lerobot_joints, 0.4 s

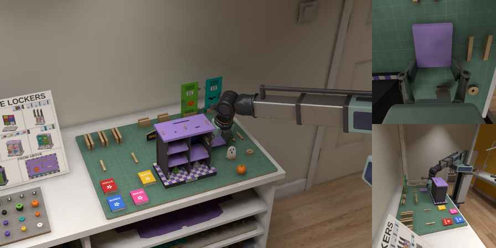R joints -40 78 125 128 -10 -67 45, 639 453 21, 26 0 -97, -2 -100 -1, 73. Torso joints 699. Base. Camera -616 1138 1095, 75 -33 -57, -39 -92 1
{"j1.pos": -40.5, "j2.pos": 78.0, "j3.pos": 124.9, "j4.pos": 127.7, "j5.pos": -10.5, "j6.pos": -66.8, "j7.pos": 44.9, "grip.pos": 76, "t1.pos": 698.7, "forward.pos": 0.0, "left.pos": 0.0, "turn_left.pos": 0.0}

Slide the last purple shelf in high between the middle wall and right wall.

{"j1.pos": -43.0, "j2.pos": 81.9, "j3.pos": 105.3, "j4.pos": 108.2, "j5.pos": -10.7, "j6.pos": -71.2, "j7.pos": 46.7, "grip.pos": 67, "t1.pos": 698.7, "forward.pos": 0.0, "left.pos": 0.0, "turn_left.pos": 0.0}
